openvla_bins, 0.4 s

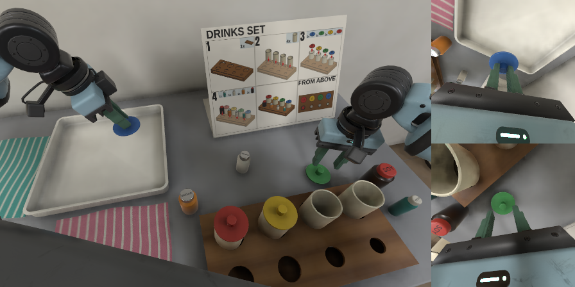R 277 46 499, 0 63 77, -98 -16 13, 41. L -218 -56 473, 28 46 84, -46 -70 54, 17. Base. Head 12 52. Camera 487, 0 -62 -79

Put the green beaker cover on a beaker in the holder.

128 134 135 128 128 128 94 128 128 128 128 128 128 31 128 128 128 128 128
